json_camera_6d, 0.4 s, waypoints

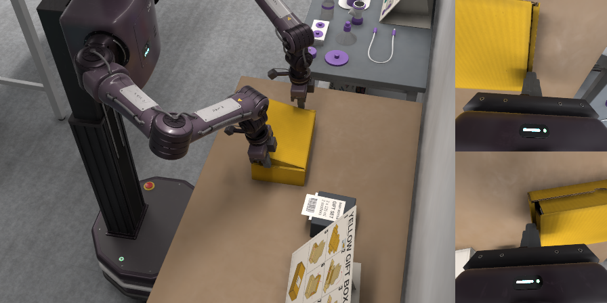R 119 36 1785, 24 62 75, 25 -79 56, 0. L 245 -151 1955, 13 65 75, 21 -76 62, 0. Base. Camera 1456, -6 -67 -74
{"right": {"position": [0.119, 0.036, 1.785], "rotation": [-0.937, -0.050, 0.345, 0.250, -0.787, 0.565], "gripper": 0.000}, "left": {"position": [0.245, -0.151, 1.955], "rotation": [-0.969, -0.079, 0.234, 0.211, -0.757, 0.618], "gripper": 0.000}, "base": [0.000, 0.000, 0.000]}

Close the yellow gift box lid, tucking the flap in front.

{"right": {"position": [0.119, 0.036, 1.785], "rotation": [-0.937, -0.050, 0.346, 0.250, -0.787, 0.564], "gripper": 0.000}, "left": {"position": [0.208, -0.171, 1.961], "rotation": [-0.985, 0.073, 0.158, 0.072, -0.656, 0.751], "gripper": 0.000}, "base": [0.000, 0.000, 0.000]}
